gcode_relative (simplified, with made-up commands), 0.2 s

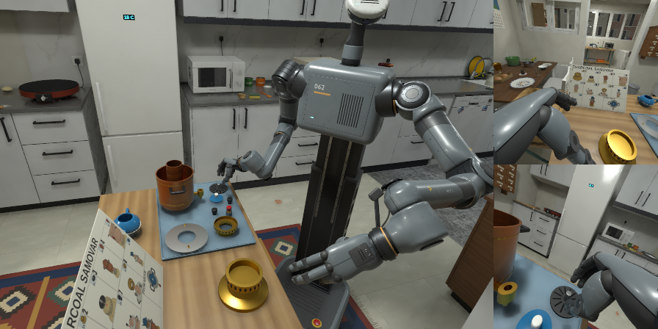R 204 -410 98, 10 -39 -92, -57 -78 27, 32, tips 16 22 124, 26 71 125, 6 72 125, -13 40 67. L 653 161 297, -22 -60 -77, -94 35 0, 96, tips 17 13 122, 29 -106 123, 6 -107 125, -13 -41 67. Base. Camera 1148 270 781, -76 -45 -47, -53 85 5

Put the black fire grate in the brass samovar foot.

T1 G91 G1 X-6.3 Y-9.7 Z-6.8 A1.1 B-4.6 C-9.7 S32.5
